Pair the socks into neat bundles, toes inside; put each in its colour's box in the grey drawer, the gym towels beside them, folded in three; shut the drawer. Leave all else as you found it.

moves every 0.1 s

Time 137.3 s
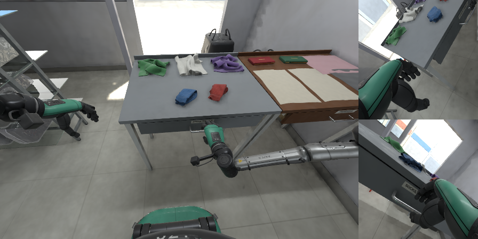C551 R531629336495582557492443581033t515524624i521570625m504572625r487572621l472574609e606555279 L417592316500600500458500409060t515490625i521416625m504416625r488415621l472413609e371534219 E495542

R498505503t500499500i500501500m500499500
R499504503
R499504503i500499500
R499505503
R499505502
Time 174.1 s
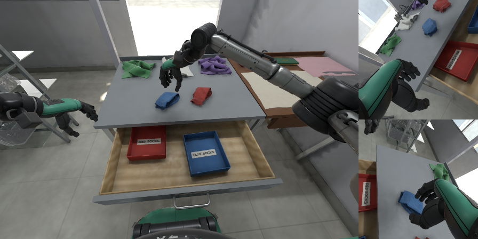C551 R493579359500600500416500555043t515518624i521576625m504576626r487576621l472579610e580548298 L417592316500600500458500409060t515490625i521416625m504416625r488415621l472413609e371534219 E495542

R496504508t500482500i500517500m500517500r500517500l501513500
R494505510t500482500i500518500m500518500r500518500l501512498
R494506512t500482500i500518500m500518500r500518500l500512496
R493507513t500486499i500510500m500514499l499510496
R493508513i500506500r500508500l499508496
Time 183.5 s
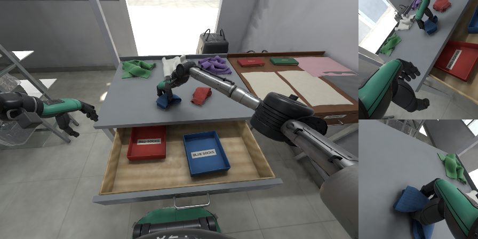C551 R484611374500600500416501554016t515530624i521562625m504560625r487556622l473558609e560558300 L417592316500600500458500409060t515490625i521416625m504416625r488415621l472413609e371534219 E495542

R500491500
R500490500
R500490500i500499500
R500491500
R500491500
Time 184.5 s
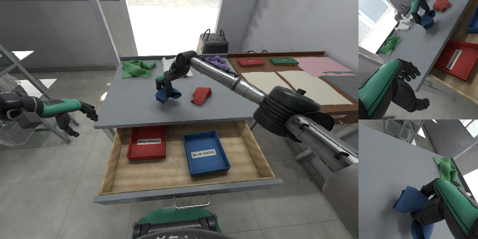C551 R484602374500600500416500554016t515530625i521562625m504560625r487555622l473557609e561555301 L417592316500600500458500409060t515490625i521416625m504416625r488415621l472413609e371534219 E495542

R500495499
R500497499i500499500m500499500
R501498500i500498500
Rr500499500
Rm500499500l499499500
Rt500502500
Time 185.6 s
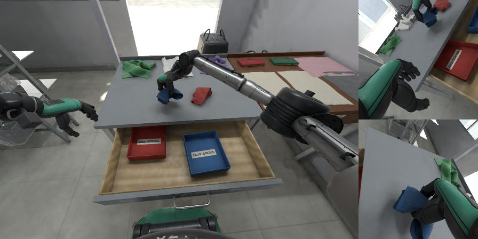C551 R487600370501600500414500552012t515532625i521560626m504558626r487553622l472555609e566555300 L417592316500600500458500409060t515490625i521416625m504416625r488415621l472413609e371534219 E495542

R515497480500495500500r500499500
R517498478500495500500
R518499477499495500500i500498500e528501491
R518499477499495501500e527500491
R517499477499494501500
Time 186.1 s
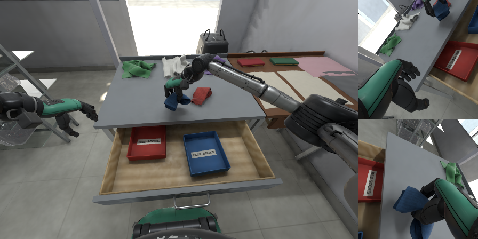C551 R496600359500600501410500543012t515532625i521559626m504558626r487553622l472555609e580556296 L417592316500600500458500409060t515490625i521416625m504416625r488415621l472413609e371534219 E495542

R518499477499494500500
R518499477499494500500l500499500
R518500477499495500500
R518500477500495500500
R518499477500494500500
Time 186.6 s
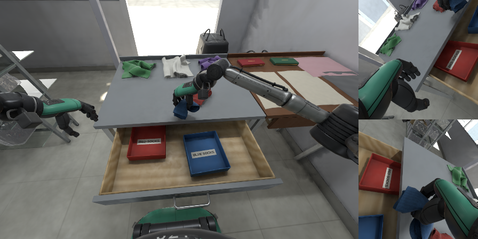C551 R505600346500600501406499534011t515532625i521559626m504558626r487553622l472554610e593557289 L417592316500600500458500409060t515490625i521416625m504416625r488415621l472413609e371534219 E495542

R518500477499493500500
R519501478499493500500
R519503478499493500500
R518503478500493500500
R518503478500494500500
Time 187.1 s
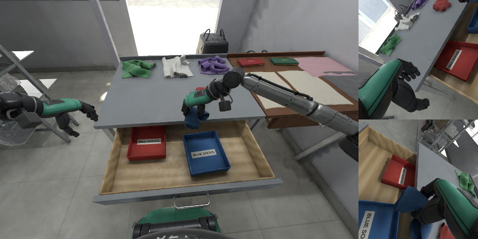C551 R515601334500600501402499522011t515532624i521559626m504558626r487553622l472554609e604557280 L417592316500600500458500409060t515490625i521416625m504416625r488415621l472413609e371534219 E495542

R519504478499494500500
R519506478499493500500e517492484
R518507479499493500500
R518508479499493500500t500503500
R517509479500492500500
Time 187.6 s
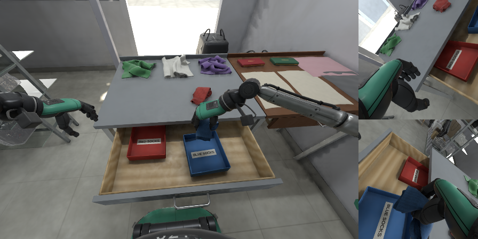C551 R525604323500600500400500510011t515532625i521559626m504557626r487553622l472554609e613553271 L417591316500600500458500409060t515490625i521416625m504416625r488415621l472413609e371534219 E495542

R516512482500491500500r500499500
R514517484499491500500i500498499m500498499
R510522488499493500500t500503499l500499500
R507526492500495500500r500499500
R505528494500495500500m500499500
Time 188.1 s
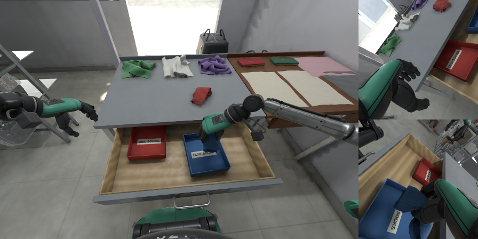C551 R531616316500600500400500496010t516533625i521559625m504557625r487552622l472553610e616554265 L417591316500600500458500409060t515490625i521416625m504416625r488415621l472413609e371534219 E495542

R503528495500496500500
R502528497500496500500
R502528498500497499500
R501528499500498500500
R500528500
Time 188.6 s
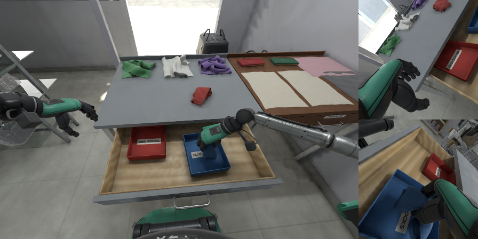C551 R532631315500600500400499491010t516533625i521559625m504557626r487551622l472553610e614559265 L417591316500600500458500409060t515490625i521416625m504416625r488415621l472413609e371534219 E495542

R500525499
R500520500
R500515500
R500510500
hold
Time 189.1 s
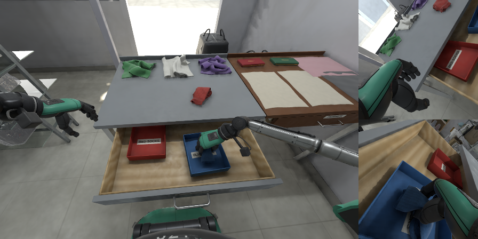C551 R532640315500600500400500490010t516533625i521559625m504557626r487551622l472553610e612564265 L417591316500600500458500409060t515490625i521416625m504416625r488415621l472413609e371534219 E495542

R500501499
hold
R500500500
hold
Rt499502500
R500501500t499493502i500508502m500510502r499511502l498511502
Rt499475502i500527503m499526503r499527503l497528502e500497502
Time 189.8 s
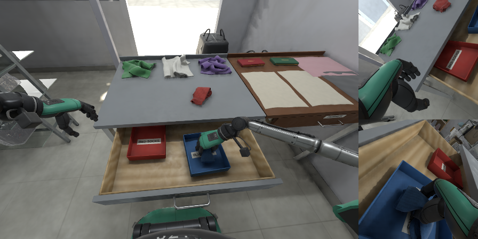C551 R532640315500600500400500491012t516532625i521560626m504558626r487553622l472555610e612564265 L417591316500600500458500409060t515490625i521416625m504416625r488415621l472413609e371534219 E495542

R500502500t499464499i500536500m500537500r500545500l499540497
Rt500468498i500531498m500530499
Rt500482498m501522497r502521497
Rt500493499m500518496r501508498l502509496
Rm500510497
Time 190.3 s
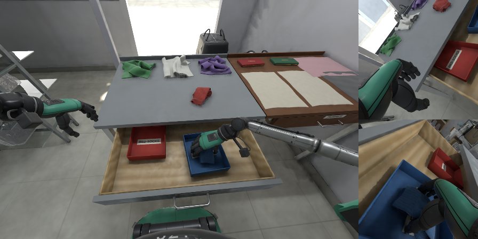C551 R532641315499600500400499491090t515495625i521599626m504600625r488598622l471596607e611563266 L417592316500600500458500409060t515490625i521416625m504416625r488415621l472413609e371534219 E495542

Rm500501500
Rm500495502
hold
hold
Rm500499500
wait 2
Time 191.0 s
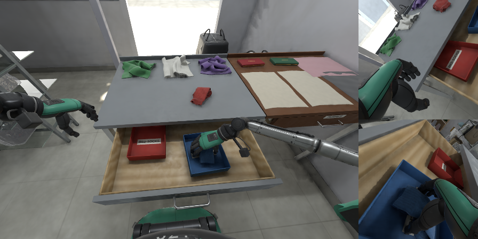C551 R532641315500600500400500491090t515494625i521599626m504599625r487600622l472599605e611563266 L417592316500600500458500409060t515490625i521416625m504416625r488415621l472413609e371534219 E495542

hold
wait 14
R500494499t500494499i500506499m500506500r500506500l500504498
R500488499
R500480500
R500473500
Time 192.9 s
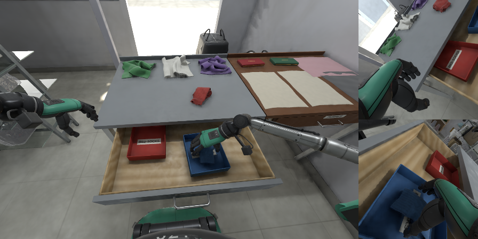C551 R532635315500600500400500491096t515489623i522605624m504605626r487605622l472603603e613562266 L417592316500600500458500409060t515490625i521416625m504416625r488415621l472413609e371534219 E495542

R500466501
R501463501500501500500
R500462504500503500500
R500462507499505500500
R499463511499506499500
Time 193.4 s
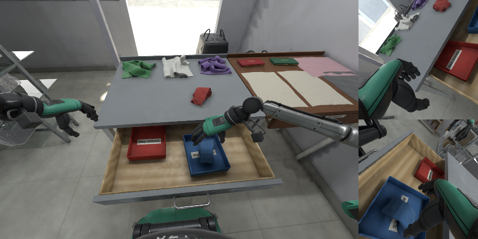C551 R532615317500600500400500496096t515489623i522605624m504605625r487605622l472603603e616555265 L417592316500600500458500409060t515490625i521416625m504416625r488415621l472413609e371534219 E495542

R499465516500506499500
R499468522500506500500
R499472526500507500500e495494512
R499480531500508500500e492496515
R499487536500509500500
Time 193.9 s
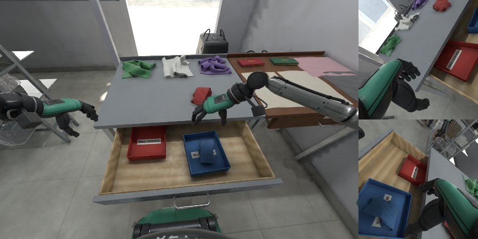C551 R531600331500600500400500509096t515489623i522605624m504605625r487606622l472603603e614552270 L417592316500600500458500409060t515490625i521416625m504416625r488415621l472413609e371534219 E495542

R499491538500508500500
R500493538500507500500
R500494538500507500500
R500495539501507500500
R499497539501507500500
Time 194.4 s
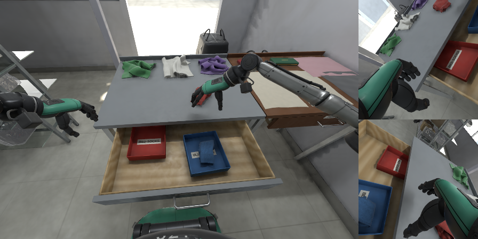C551 R531597351500600499403500523096t515489623i521605624m504605625r487606622l472603603e605554280 L417592316500600500458500409060t515490625i521416625m504416625r488415621l472413609e371534219 E495542

R499498539501507500500
R500499538501506500500
R500500539501506499500e477496519
R500502539501506499500e474494520
R500503538501505500500
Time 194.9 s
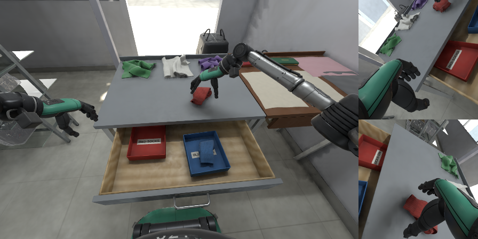C551 R531597372500600499406500533096t515489623i521605624m504605625r487606622l472603603e592553291 L417591316500600500458500409060t515490625i521416625m504416625r488415621l472413609e371534219 E495542

R500504534501504500500
R500504529501504499500
R500503521502503499500
R500502514502502500500
R500502507501501500500
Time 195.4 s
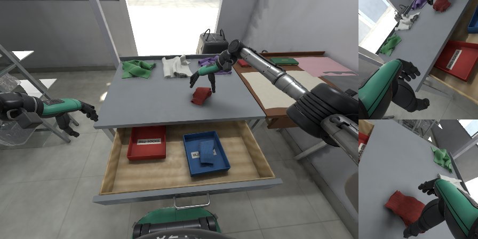C551 R531599384499600500408500539096t515489623i521605624m504605625r487606622l472603603e579551298 L417592316500600500458500409060t515490625i521416625m504416625r488415621l472413609e371534219 E495542

hold
hold
hold
R501501501
R502504502
R502506503
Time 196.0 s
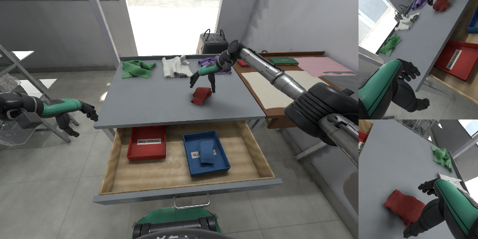C551 R531600385500600500408500539096t515489623i521605624m504605625r487606622l472603603e578551298 L417592316500600500458500409060t515490625i521416625m504416625r488415621l472413609e371534219 E495542

R502509503
R501511503
R500513502
R500514501
R501515500
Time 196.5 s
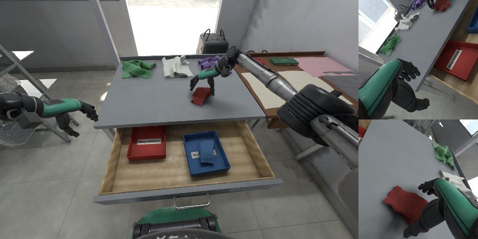C551 R532606386500600500408500539096t515489623i521605624m504605625r487606622l472603603e574553299 L417592316500600500458500409060t515490625i521416625m504416625r488415621l472413609e371534219 E495542

R500513500
R500510500
R500507500
R500505500
hold
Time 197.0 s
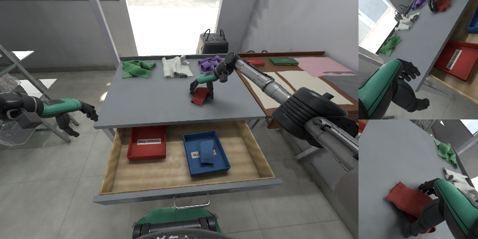C551 R532612386500600500408500539096t515489623i521605624m504605625r487606622l472603603e572555299 L417592316500600500458500409060t515490625i521416625m504416625r488415621l472413609e371534219 E495542

hold
hold
R501500500
R500501500
R500501499
R500501499
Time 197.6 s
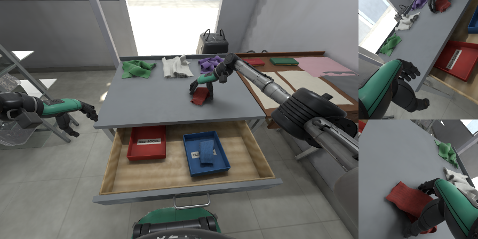C551 R532612386500600500408500539096t515489623i521605624m504605625r487606622l472603603e572555299 L417592316500600500458500409060t515490625i521416625m504416625r488415621l472413609e371534219 E495542

R500501500
R500501500
hold
hold
R500500500t500509501i500492501m500495500r500495500l500496502
Rt500515501i500486501m500489500r500489500l500492504
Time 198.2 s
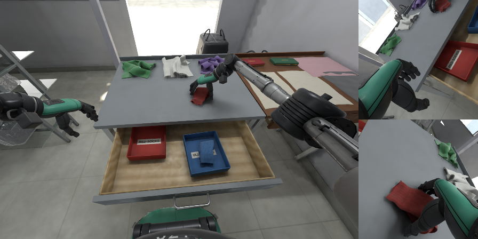C551 R532613386500600500408500539093t515493624i521600626m504603625r488603622l472601604e572555299 L417592316500600500458500409060t515490625i521416625m504416625r488415621l472413609e371534219 E495542

Rt500515501i500486500m500488500r500489500l500492504
Rt500512500i500489500m500488500r500489500l500494503
Rt500512500i500489500m500488500r500489500l500492503
Rt500513500i500487500m500488500r500489500l500489502
R500501500t500512500i500489500m500488500r500488500l500490501
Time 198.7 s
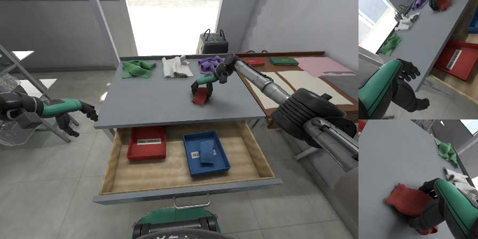C551 R532613386500600500408500539053t515514625i521580625m504585625r488584622l473586609e572555299 L417592316500600500458500409060t515490625i521416625m504416625r488415621l472413609e371534219 E495542

Rt500510500i500488500m500488500r500488500l500489500
Rt500509500i500488500m500488500r500488500l500488500
Rt500509500i500494500m500488500r500488500l500488500
Rt500508500i500495500m500495500r500494500l500495500
Rt500504500m500495500r500496500l500495500
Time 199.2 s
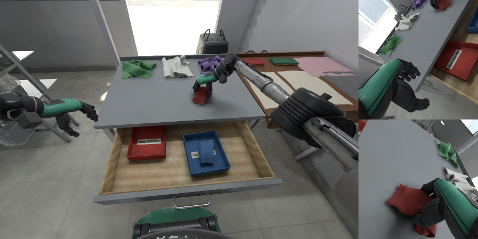C551 R532612386500600500408500539032t515522625i521568626m504569625r488568622l473572609e572555299 L417592316500600500458500409060t515490625i521416625m504416625r488415621l472413609e371534219 E495542

Ri500499500m500499500r500498500
Rt501506498i499496499m500497499r500493500l500492500
R500501500t501512497i499493498m500497499r500493500l500493500
Rt501514497i499492498m500496499
hold
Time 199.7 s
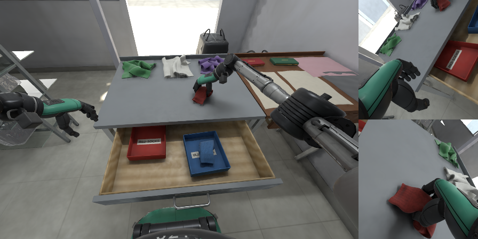C551 R532613386500600500408500538015t516533623i520561624m504565624r488561622l473563609e572555299 L417592316500600500458500409060t515490625i521416625m504416625r488415621l472413609e371534219 E495542

Rl500499500
R500500500t500502499m500499500r500498500l500498500
R500501500t500500501i500499500
Rt500498501i501500501l500498500
Rt500498501m500500501
R500502499r500498500l500498500
Rm500499500
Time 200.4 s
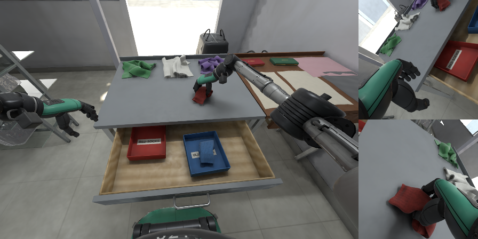C551 R532613386500600500408500539015t515532624i521561625m504563625r488558622l472560609e572555299 L417592316500600500458500409060t515490625i521416625m504416625r488415621l472413609e371534219 E495542

R501502499t500499500m500499500l500498500
hold
hold
Rt500499500
R501501500
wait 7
R500502499
hold
